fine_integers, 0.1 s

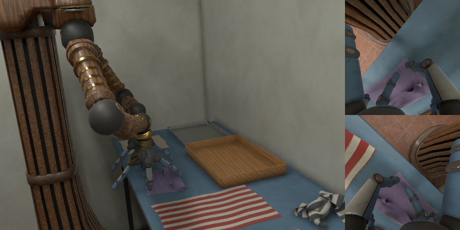R 291 -262 39, 0 0 -100, 0 100 0, 28, tips 0 -24 179, 146 0 157, 0 24 179, -146 0 157. L 304 -61 39, 0 0 -100, 0 100 0, 28, tips 0 24 179, 146 0 157, 0 -24 179, -146 0 157. Base. Camera 98 -1669 725, 22 94 -26, 97 -25 -8
29120,-26245,3915,-50,31411,-1,2842,0,-2389,17908,14618,-10,15745,-15,2413,17904,-14579,2,15733,30381,-6136,3873,-12,-31390,-10,2800,0,2376,17908,14626,3,15738,10,-2384,17863,-14564,-1,15735,0,0,0

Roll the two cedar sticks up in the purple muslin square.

29109,-26231,3746,-49,31413,5,2801,0,-2369,17900,14558,-12,15734,11,2424,17938,-14528,2,15812,30369,-6125,3723,-13,-31388,-5,2789,0,2420,17856,14561,3,15711,20,-2437,17863,-14603,-1,15696,-1,0,0
